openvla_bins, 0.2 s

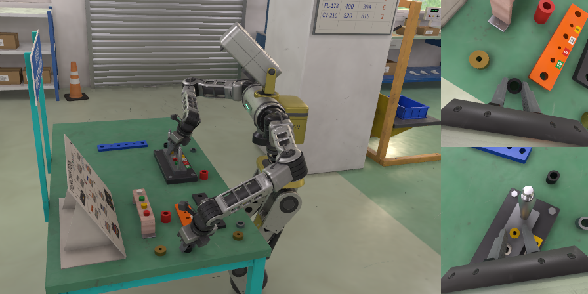R -221 16 1933, -47 67 57, 52 -31 80, 31. L -105 318 1366, -36 62 69, 78 -21 59, 29. Base. Camera 861, 6 -91 -40

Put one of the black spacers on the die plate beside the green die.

129 119 124 128 128 128 72 128 117 126 128 128 128 0 128 128 128
